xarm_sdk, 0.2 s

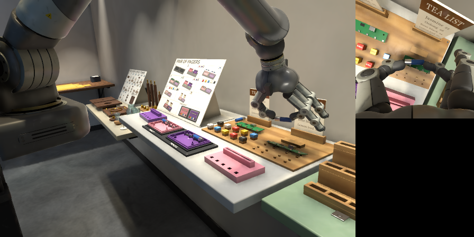R 654 -334 94, 38 -1 -92, 15 -99 7, 41, tips 0 -34 158, 30 103 172, 0 30 161, -30 106 171. Base. Camera -45 -681 327, 61 74 -29, 76 -65 -7
arm.set_servo_cartesian([653.7, -333.8, 93.9, 175.5, -21.9, 10.3])
arm.set_gripper_position(229)
arm.move_thumb(0.0, -34.1, 158.2)
arm.move_index(30.3, 103.5, 172.4)
arm.move_middle(0.0, 30.1, 160.6)
arm.move_ring(-30.3, 106.0, 170.7)
base.move(0.0, 0.0, 0.0)

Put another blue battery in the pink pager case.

arm.set_servo_cartesian([636.9, -288.5, 93.6, 176.0, -19.8, 27.6])
arm.set_gripper_position(145)
arm.move_thumb(0.0, -27.3, 155.9)
arm.move_index(30.3, 98.4, 174.4)
arm.move_middle(0.0, 18.2, 156.4)
arm.move_ring(-30.3, 98.0, 174.7)
